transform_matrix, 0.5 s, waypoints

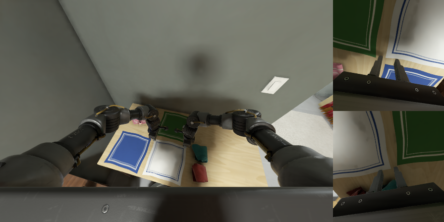R 436 -142 833, -4 1 -100, 97 -25 -4, 30. L 491 86 832, -4 1 -100, -97 24 4, 33. Base. Head 0 52. Camera 125 0 1631, 61 0 -79, 0 -100 0
right matrix: 0.246 0.968 -0.039 0.436 0.969 -0.246 0.006 -0.142 -0.004 -0.039 -0.999 0.833; gripper: 0.030
left matrix: -0.241 -0.970 -0.042 0.491 -0.971 0.241 0.007 0.086 0.003 0.042 -0.999 0.832; gripper: 0.033
base: 0.000 0.000 0.000
head: 0.000 0.909

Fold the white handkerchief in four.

right matrix: 0.245 0.969 -0.034 0.438 0.969 -0.245 0.007 -0.138 -0.001 -0.034 -0.999 0.827
left matrix: -0.241 -0.970 -0.036 0.492 -0.971 0.241 0.007 0.082 0.001 0.037 -0.999 0.827
